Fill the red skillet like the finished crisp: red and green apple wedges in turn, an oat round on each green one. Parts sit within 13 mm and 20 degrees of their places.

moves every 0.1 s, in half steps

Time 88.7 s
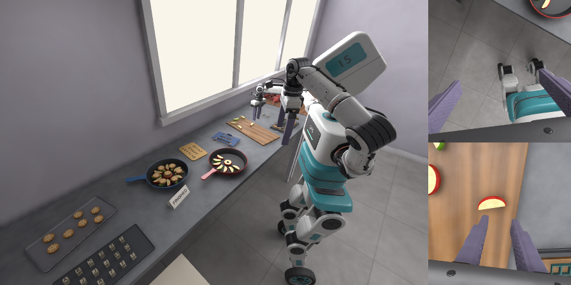C535 R593695622500600499582500557037e659626589 L571609421500600500514500599128e601567357

R541500606
R534500590
R523500562
R513500538504500500500
R505500517
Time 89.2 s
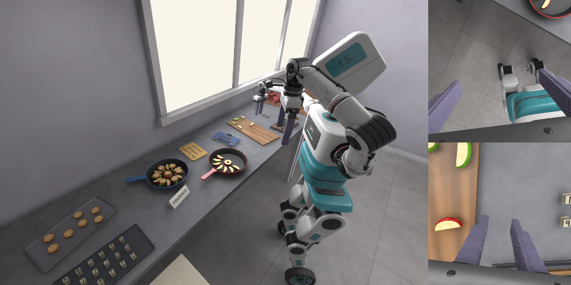C535 R601695644500600500583500556037e653628590 L571609421500600500514500599128e601567357

R500500506
hold
hold
hold
hold
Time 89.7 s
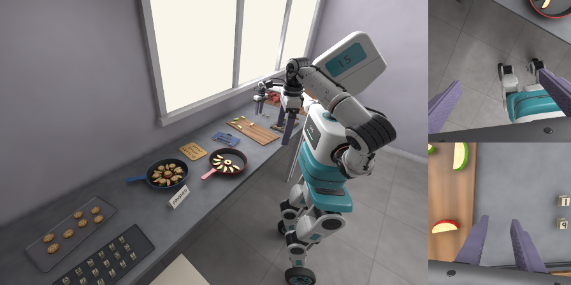C535 R601695644500600501583500556037e653628590 L571609421500600500514500599128e601567357

B504500500
B515500498
B530500495
B544500493
B552500492
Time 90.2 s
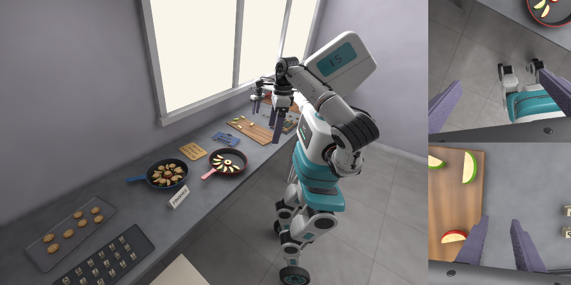C535 R592695647500600501584500555037e643628591 L559608424500600500515500599128e588567359

B555499492
B551499493
B542500494
B529500495
B514500498
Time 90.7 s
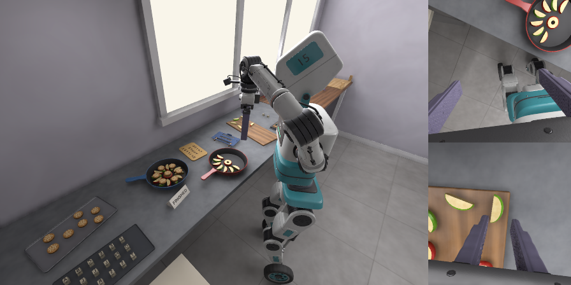C535 R571695652501600501585499553037e621628595 L532609430500600500517500598128e560567365

hold
R504498498
hold
hold
hold
